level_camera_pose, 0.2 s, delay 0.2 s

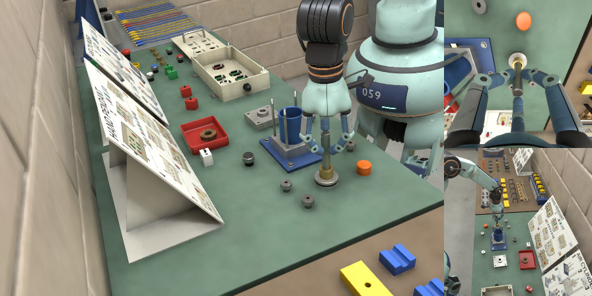R 140 453 648, 0 100 0, -16 0 -99, 12, tips 0 -14 147, 12 7 146, -12 7 147. Base. Camera 546, -8 55 83, 99 15 0
R535613412500600500484500401012t500500500i500500500m500500500 B500500500

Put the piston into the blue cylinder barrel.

R535611412500600500484500401000t500511495i487492492m513492492
